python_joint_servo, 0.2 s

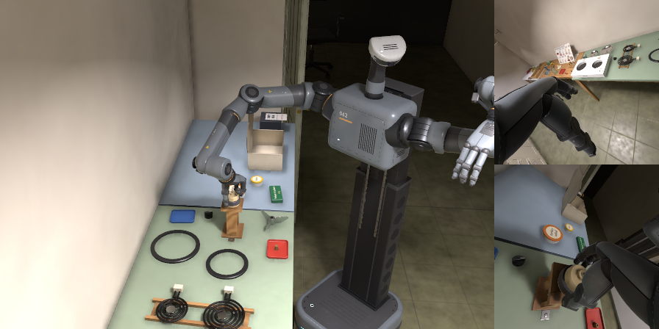R joints 88 51 -106 62 -63 103 5, 536 -245 161, 0 1 -100, -96 -28 0, 68, tips 17 4 123, 27 89 125, 6 89 125, -13 40 67. L joints -48 87 97 110 106 -100 12, 340 503 547, 0 0 -100, -100 0 0, 96, tips 17 13 122, 29 -106 123, 6 -107 125, -18 -107 121. Torso joints 750. Camera 1549 922 1250, -58 -62 -52, -73 68 0
right.servo_j([1.535, 0.887, -1.850, 1.078, -1.095, 1.804, 0.090])
right.gripper.move(0.068)
right.move_thumb(0.017, 0.004, 0.123)
right.move_index(0.027, 0.089, 0.125)
right.move_middle(0.006, 0.089, 0.125)
right.move_ring(-0.013, 0.040, 0.067)
left.servo_j([-0.841, 1.520, 1.693, 1.912, 1.852, -1.744, 0.218])
left.gripper.move(0.096)
left.move_thumb(0.017, 0.013, 0.122)
left.move_index(0.029, -0.106, 0.123)
left.move_middle(0.006, -0.107, 0.125)
left.move_ring(-0.018, -0.107, 0.121)
torso.move(0.750)

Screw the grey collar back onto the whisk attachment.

right.servo_j([1.625, 0.880, -1.912, 1.221, -1.292, 1.764, -0.218])
right.gripper.move(0.069)
right.move_index(0.028, 0.089, 0.125)
left.servo_j([-0.841, 1.520, 1.695, 1.911, 1.853, -1.746, 0.218])
